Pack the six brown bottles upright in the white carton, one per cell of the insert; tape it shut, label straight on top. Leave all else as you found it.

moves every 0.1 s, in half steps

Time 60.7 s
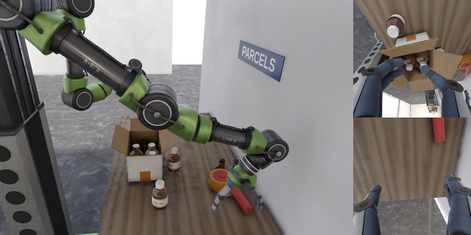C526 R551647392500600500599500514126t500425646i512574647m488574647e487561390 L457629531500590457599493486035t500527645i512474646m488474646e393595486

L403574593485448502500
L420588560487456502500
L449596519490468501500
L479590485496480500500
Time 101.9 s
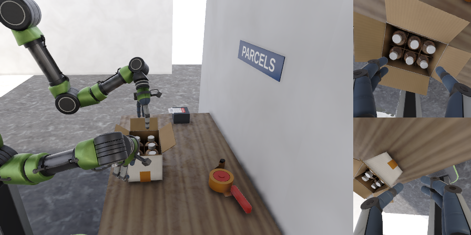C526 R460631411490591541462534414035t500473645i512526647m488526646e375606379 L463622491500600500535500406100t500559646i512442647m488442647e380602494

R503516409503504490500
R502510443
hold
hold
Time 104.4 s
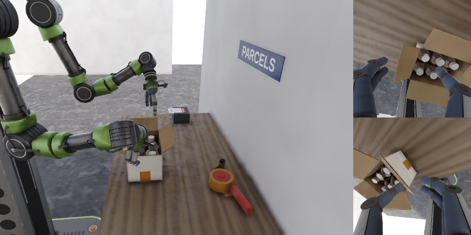C526 R465633438494591541462536415035t500473645i512526647m488526646e378607413 L468622528500600500535500406100t500559646i512442647m488442647e384602529

hold
hold
hold
hold
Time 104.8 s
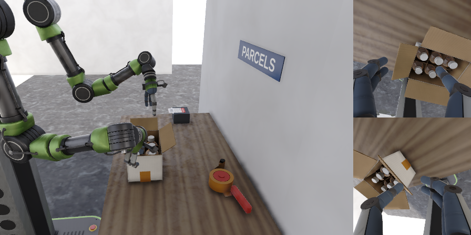C526 R464633435494591542462537415035t500473645i512526647m488526646e378607413 L468621524500600501534501406100t500559646i512442647m488442647e384602529

hold
hold
hold
hold
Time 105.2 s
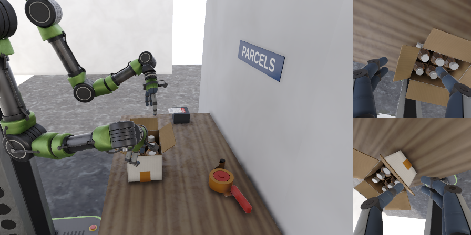C526 R465633437494591541462536415035t500473645i512526647m488526646e378607413 L468622527500600500535500406100t500559646i512442647m488442647e384602529

hold
hold
hold
hold
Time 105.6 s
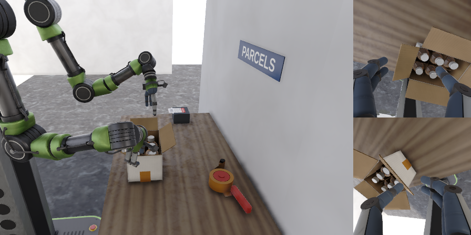C526 R465633436494591542462536415035t500473645i512526647m488526646e378607413 L468622526500600500535500406100t500559646i512442647m488442647e384602529

L497520505
L498542508
L497558510
L499558509
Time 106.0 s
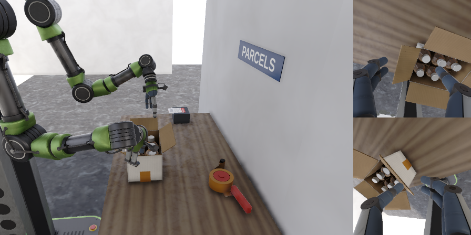C526 R465633436494591542462536415035t500473645i512526647m488526646e378607413 L468627527500600500535500406100t500559646i512442647m488442647e383602529

L499542506
hold
hold
L497502501
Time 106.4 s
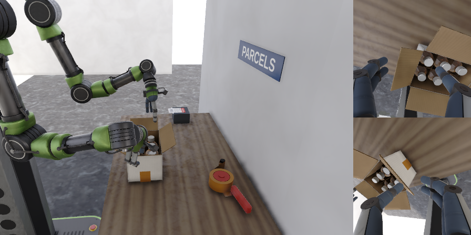C526 R465633436494591542462536415035t500473645i512526647m488526646e378607413 L468632528500600500534500406100t500559646i512442647m488442647e381603529

hold
hold
R497520501t500507501i500491500m500492500
R498542503t500511501i500489500m500489500 L497502501
R498570508t500501500i500498499m500499500 L497520501
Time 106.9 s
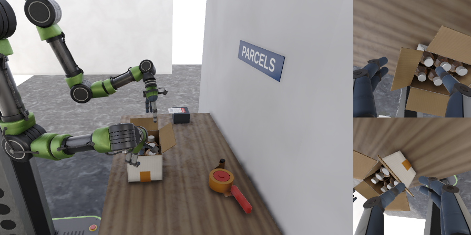C526 R465635436494591542462536415028t500477645i512522647m488522647e377607413 L468632528500600500535500406100t500559646i512442647m488442647e381603529

R498584511t500509497i500492497m500493498 L499544502
R497582510t500502499i500498499m500499499 L499568502
R497566510t500510497i500492498m500492498 L499582502
R495528520t500514495i500489497m500489497 L497580501
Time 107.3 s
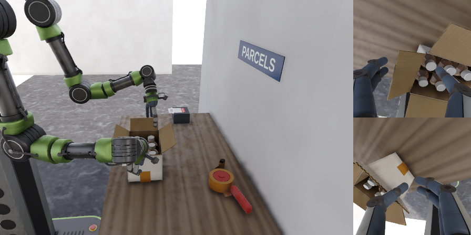C526 R465648438494591542462537415013t500485644i512514645m488516645e376607413 L468641528500600500534500406100t500559646i512442647m488442647e379603528

R493488535t500518492i500486495m500486495 L497568498
R491456555t500495503i500503502m500503502 L498532485
R489442570i500508504m500507504 L501494468
R488444583 L505462452
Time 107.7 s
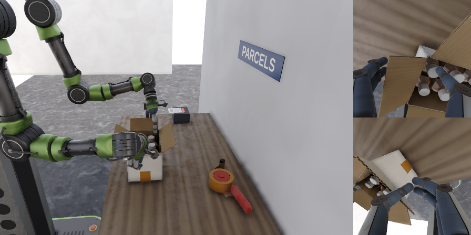C526 R464644445494591542462536415002t500492642i512510645m488512645e374607414 L468648526500600500535500406100t500559646i512442647m488442647e378604528

R485456596t500491503 L507448441
R485470603t500493502m500501500 L508448435
R484486605t500494502 L509456426m500502500
R485508600t500496502 L509468419
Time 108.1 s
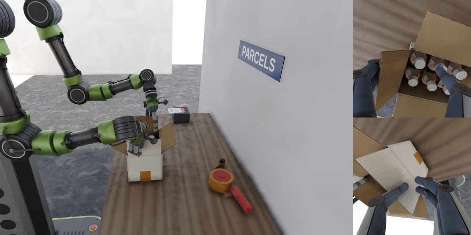C526 R462639460494591541462536415013t500484645i512514647m488514647e373607415 L470641517500600501534501406101t500559646i512442647m488440646e379604526

R484528593 L509478415
R486542578 L509496415m500503501
R490546559 L507512418m500504501
R494536538 L506530427
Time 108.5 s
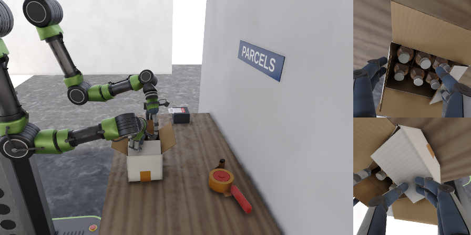C526 R460644472494591541462536415015t500483646i512514646m488514646e373607415 L472639504500600501534501406102t500559646i512442647m488438646e381603523

Rt500500499 L505542438m500507501
Rt500502499i500502501 L504550451m500508501
Rt500503499 L503550464m500509501
Ri500503501 L502538478i500503500m500510501
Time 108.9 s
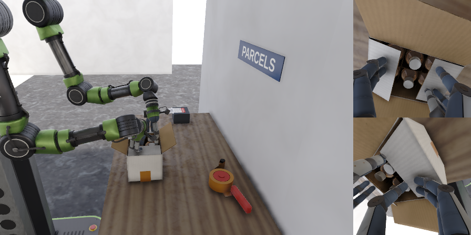C526 R460646475494591541462536415013t500483646i512512646m488514646e373607415 L473646495500600501534501406102t500559646i512440646m488439646e382603521

Ri500504502
Lm500507501
Ri500505502 Li500502500m500505501
Ri500505502
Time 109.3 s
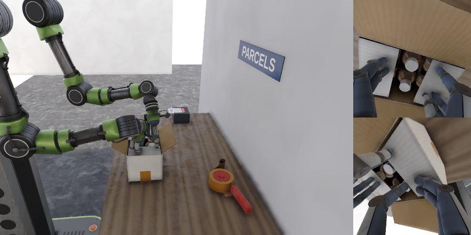C526 R460647475494591542462536415012t500484646i512512646m488514646e373607415 L473648494500600501534501406099t500559646i512442646m488445646e382603520

Ri500506502 Lt500501499m500503501
R498496496 Li500500501m500502501
R498480487
R496456479501500498500i500506502 Li500499500m500501501
R482422480501494491500i500505502 L496502502
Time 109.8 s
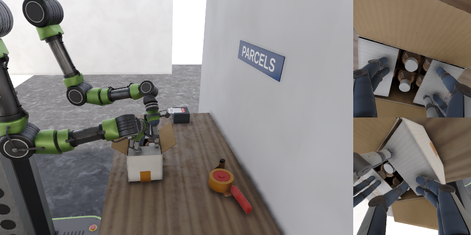C526 R459644474494591542462537415014t500484646i512517648m488514646e372607415 L473648494500600500535500406098t500559645i512443647m488445647e382603520

R462398486500488481500i500499500 Lm500500501
R429394506498476468500i500497499 Lm500499500
R400406524498468457500
R376434540499460446500i500497499 Lm500498499
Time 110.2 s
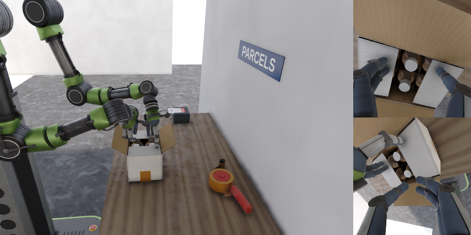C526 R451629473503591541476540412014t500484646i512516647m488514646e365607413 L473648494500600500535500406099t500559645i512442646m488445647e382603520

R362464548499454439500
R355500551500452437500 Lt500501501m500497500
R361526550499454439500 Lm500497500
R381554539500462449500 Lm500497500
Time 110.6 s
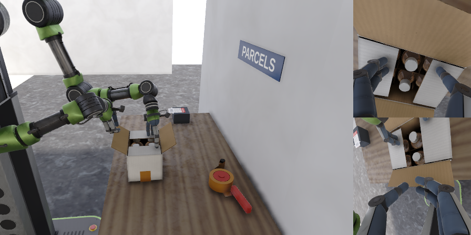C526 R431627481522587544511542410013t500484646i512514647m488514646e345603402 L473648494500600500535500406100t500559646i512442646m488443647e382603520

R408576529500470461500
R443592517501482475500 Lm500497499
R469600509501490487500
R486592503
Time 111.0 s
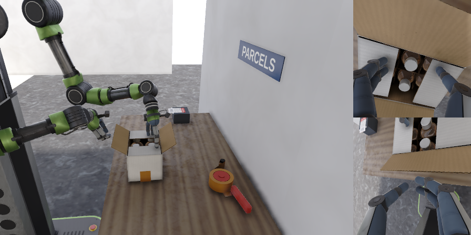C526 R419639485531582547530538413013t500484646i512514647m488514646e339598390 L473648494500600500535500406100t500559646i512442646m488442646e382603521

R497576501
R513540501 Lt500500499m500500501
R530502504 Lm500501500
R547472507
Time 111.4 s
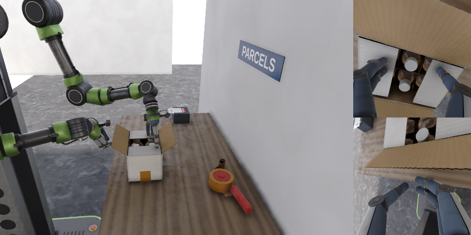C526 R420648485532582548531539413013t500484646i512514647m488514646e340599392 L473648494500600500535500406101t500559646i512442646m488440647e382603520

R558456509 Lm500502500
R564452510
R568454510
R573462511
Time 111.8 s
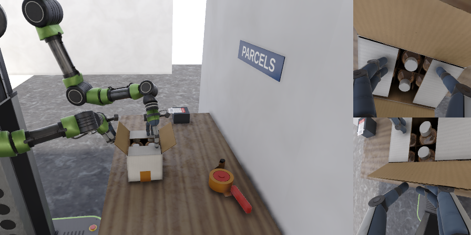C526 R430641486532582548531539413013t500484646i512514647m488514646e345602399 L473648494500600500535500406101t500559645i512442646m488442646e382603520

R577470511 Li500500501
R582484511
R583498512i500501500
R580514510
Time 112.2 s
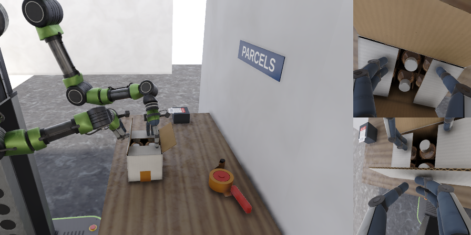C526 R442638488531582548531539413013t500484646i512513646m488514646e354605406 L473648494500600500535500406100t500559645i512442647m488442646e382603520

R573528511 Lt500500501
R560538508
R547538507i500505502
R530530504i500506503
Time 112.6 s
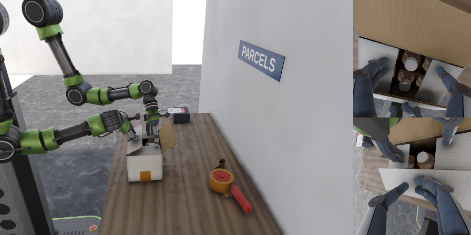C526 R452642490531582548531539413010t500484646i512511645m488511645e362606411 L473648494500600500535500406100t500559646i512442647m488442646e382603520

Ri500506502m500504502
Ri500505502m500507503 Li500500499
Ri500504501m500509504
Rm500510505
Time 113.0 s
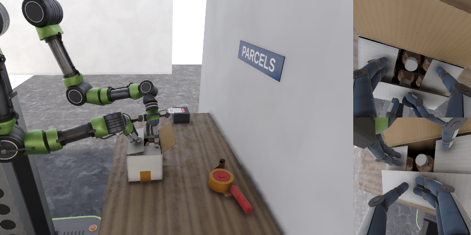C526 R454644490531582548531539413011t500484646i512515647m488508644e364607411 L473648494500600500535500406100t500559646i512442647m488442646e382603520

Rm500511505
R500506500i500501500m500512505
Ri500498500m500513505 L498502503t500498499i500504500m500503500
Ri500497499m500514505 L498486503t500490499i500512500m500512500
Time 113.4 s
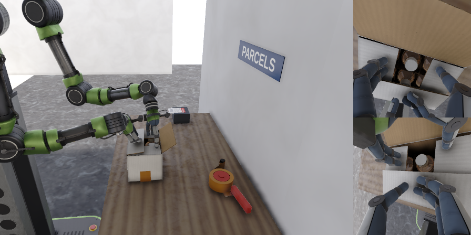C526 R454644490531582548531539413012t500484646i512517647m488509645e364607412 L473648494500600500535500406100t500560646i512443646m488442646e382603521

Rm500515505 L498464503t500488500i500513500m500513500
Rm500516505 L510434503499502502500t500487500i500513500m500513500
Rm500517505 L527408505498506503500t500487500i500513500m500513500
Rm500518505 L562410509497512510500t500488500i500513500m500512500
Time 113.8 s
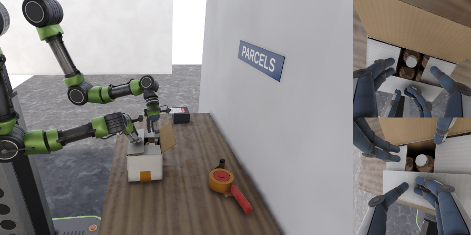C526 R454644490531582548531539413011t500484646i512515647m488510645e364607412 L474640494500600500534500406070t500545645i512458646m488457646e385602520

Rm500518505 L598430514497518517500t500488500i500512500m500512500
Rm500519505 L627458517497524521500t500488500i500512500m500512500
Rm500519505 L640478518496526523500t500488500i500512500m500512500
Rm500519505 L624504515496524519500t500488500i500511500m500512500
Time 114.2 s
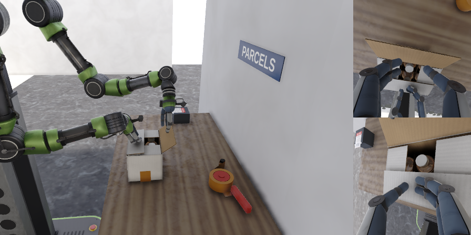C526 R454644490532582548531539413012t500484646i512515647m488512646e364607412 L488632496491600499525501403044t500532645i512471646m488470646e408590520

Rm500519504 L598530512496518514500t500488500i500511500m500512500
L558560509t500493500i500504500m500505500
L527580505498506503500t500490497i500507498m500507498
L506584501t500496500i500504500m500505500
